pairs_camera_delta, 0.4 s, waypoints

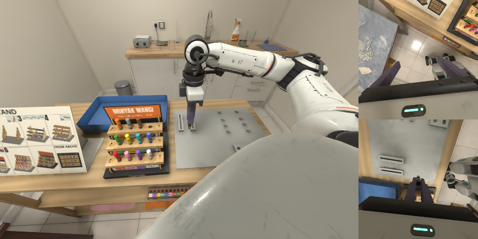R 46 -2 501, 1 71 71, 7 70 -71, 15. L -450 187 141, 0 71 71, 80 -43 43, 128. Base. Head -37 45. Camera 556, 0 -71 -71

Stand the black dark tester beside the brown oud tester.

R: position x=-143 y=-25 z=-14 rotation rx=+0.1 ry=-0.7 rz=+0.0 grip=-15 | L: position x=+0 y=+0 z=+0 rotation rx=+0.0 ry=+0.1 rz=-0.1 | base forward=+0 left=+0 turn_left=+0.0
